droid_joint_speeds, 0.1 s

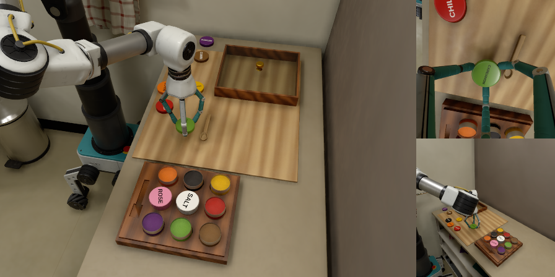R joints 59 60 -93 120 60 -73 80, 440 -259 58, 0 0 -100, 97 -26 0, 52, tips 0 -31 197, 29 17 198, -29 17 198. Torso joints 517. Base. Camera 650 -950 870, -12 62 -78, 98 19 -1

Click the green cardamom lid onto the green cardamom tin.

[0.19, 0.42, 0.04, -0.06, 0.23, 0.13, -0.31, 0.78, 0.000, 0.000, 0.000, 0.000, 0.000, 0.000, 0.000, 0.000, 0.000, 0.003, 0.000, 0.000, 0.00]
